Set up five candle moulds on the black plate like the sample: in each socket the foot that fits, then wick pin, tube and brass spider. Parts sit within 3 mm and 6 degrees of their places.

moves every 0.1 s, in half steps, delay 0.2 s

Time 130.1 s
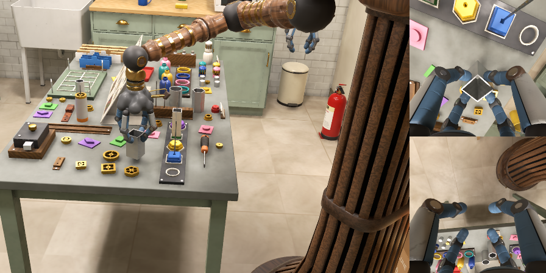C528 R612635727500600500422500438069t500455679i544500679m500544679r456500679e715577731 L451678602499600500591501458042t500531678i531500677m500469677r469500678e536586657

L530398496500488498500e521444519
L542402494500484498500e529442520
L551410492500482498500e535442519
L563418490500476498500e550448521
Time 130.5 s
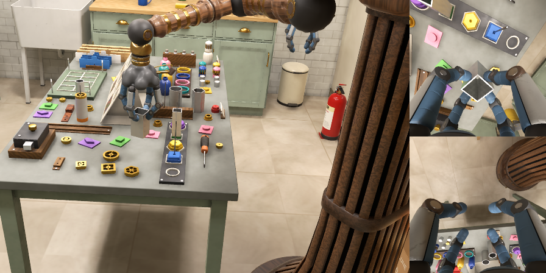C528 R612635727500600500422500438069t500455679i544500679m500544679r456500679e715578731 L459657602500600500595500468042t500531678i531500677m500469677r469500678e541573662

L576428493500472498500e557454518
L582442492500470498500e567460518
L581460490500470498500e567472514
L570496492500474498500e554490508
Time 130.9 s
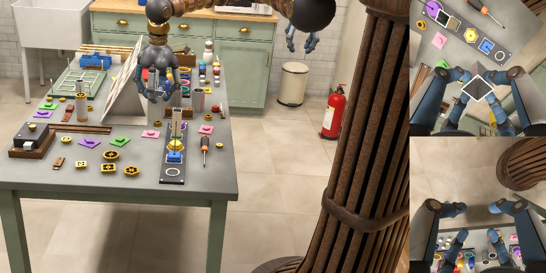C528 R612635727500600500422500438069t500455679i544500679m500544679r456500679e715578731 L476642601499600500599501488042t500531678i531500677m500469677r469500678e553563666

L551532492500480498500
L528568496500490498500
L508592497
L501604496e501562494
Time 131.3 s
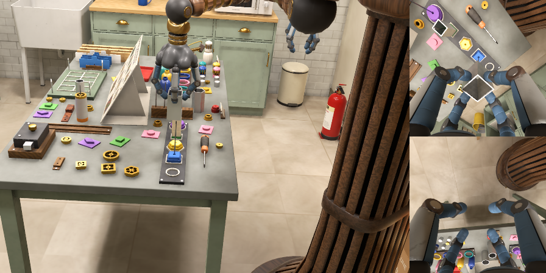C528 R612635727500600500422500438069t500455679i544500679m500544679r456500679e715578732 L485649600500600500600500500042t500531678i531500677m500469677r469500678e562565667

L501598496e499552492
L501580496
L501558496
L502528498
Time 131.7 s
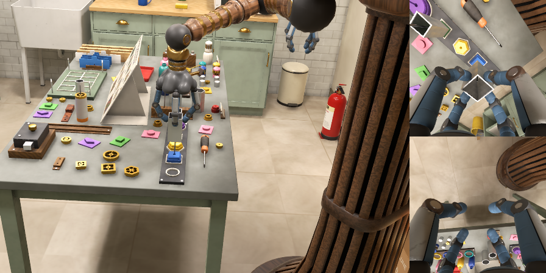C528 R612635727500600500422500438069t500455679i544500679m500544679r456500679e715578731 L485672600500600500600500500042t500531678i531500677m500469677r469500678e562577666

hold
hold
hold
L497514494500498500500
L497530494500496500500
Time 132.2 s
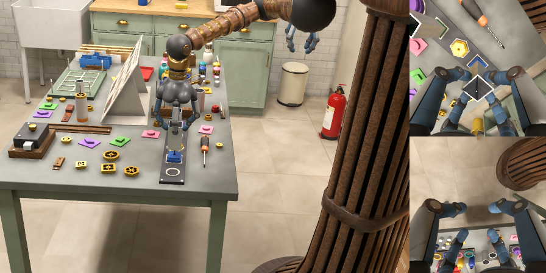C528 R612635727500600500422500438069t500455679i544500679m500544679r456500679e715578731 L486674600500600500600500500042t500531678i531500677m500469677r469500678e562580665

L499532494
L501526496
L502520498
L500516498
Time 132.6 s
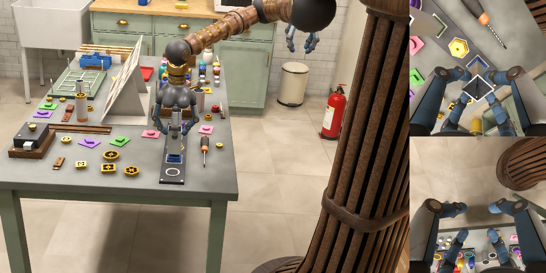C528 R612635727500600500422500438069t500455679i544500679m500544679r456500679e715578731 L485680600500600500600500502042t500531678i531500677m500469677r469500678e562584664

L500516498
L499516496
L497510496
hold
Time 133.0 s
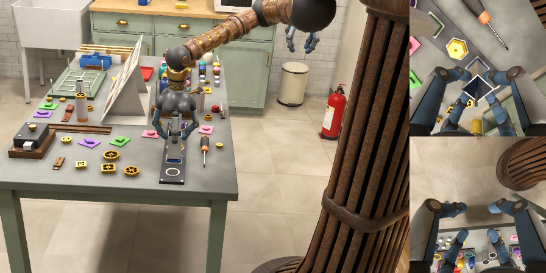C528 R612635727500600500422500438069t500455679i544500679m500544679r456500679e715578731 L485684600500600500600500502042t500531678i531500677m500469677r469500678e562586664

hold
Lt500491496i487500494m500513494r513500494
L500500498t500497498i495500498m500505498r505500498
L500498498t500501500i501500500m500499500r499500500
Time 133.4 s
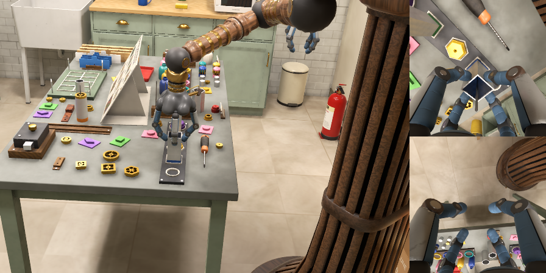C528 R612635727500600500422500438069t500455679i544500679m500544679r456500679e715578731 L485684600500600500600500502042t500531678i531500677m500469677r469500677e561587664

L499494496t500501500i501500500m500499500r499500500
L499476496t500502500i502500500m500498500r498500500e497480505
L497454494t500502500i502500500m500498500r498500500
L490432485500498500500t500502500i502500500m500498500r498500500
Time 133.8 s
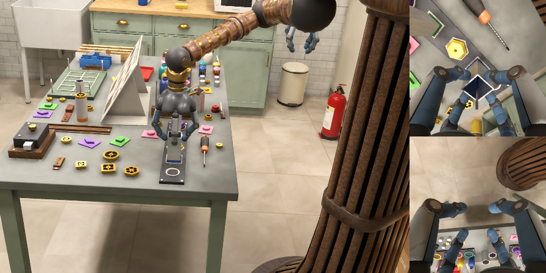C528 R612635727500600500422500438069t500455679i544500679m500544679r456500679e715578731 L485681600500600500600500502047t500533678i534500678m500466678r466500678e561585664

L478422475t500503500i502500500r498500500
L458436460500496500500i502500500m500498500r498500500e439470495
L439460446502494500500t500502501i502500501m500498501r498500501
L426488440502494500500t500502501i502500501m500498501r498500501
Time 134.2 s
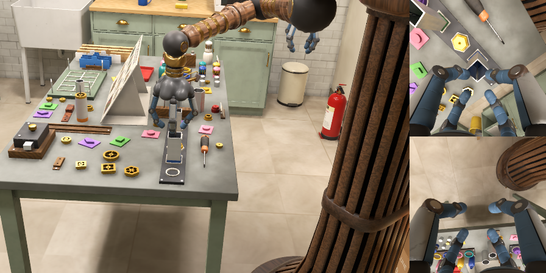C528 R612635727500600500422500438069t500455679i544500679m500544679r456500679e715578731 L479666594499600500600501504053t500536678i536500678m500464678r464500678e554578665

L418510442500494498500
L415524448498492500500i501500500m500499500r499500500e407522461
L414530454500492502500e415518462
L414536465500494502500e423522459
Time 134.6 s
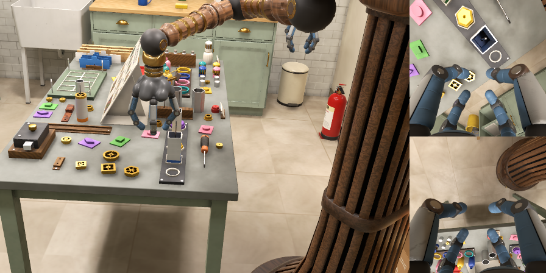C528 R612635727500600500422500438069t500455679i544500679m500544679r456500679e715578731 L463668583501600500600499509055t500538679i537500679m500463679r463500679e532581657

L411540473500494502500e431524458
L409540483500494502500e437522457
L408542492500494502500e443520458
L407544500500494502500e447520457
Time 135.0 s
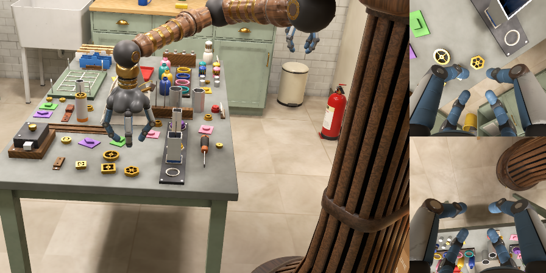C528 R612635727500600500422500438069t500455679i544500679m500544679r456500679e715578731 L441678577501600500599499514056t500538679i538500679m500462679r462500679e515585647

L408542510501494504500e451522457
L410544518501494504500e457522458
L413546523501494504500e457520456
L417548529501494504500e459520456
